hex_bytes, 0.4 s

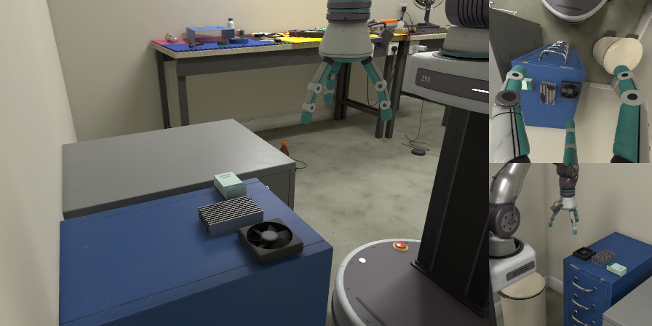R 146 158 554, 0 100 0, 6 0 -100, 119, tips 0 -69 123, 59 34 123, -59 34 123. Camera 983, -1 41 91, 100 2 0

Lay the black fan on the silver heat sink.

5B595F9D38167F0B8E000800800800800800800800800800
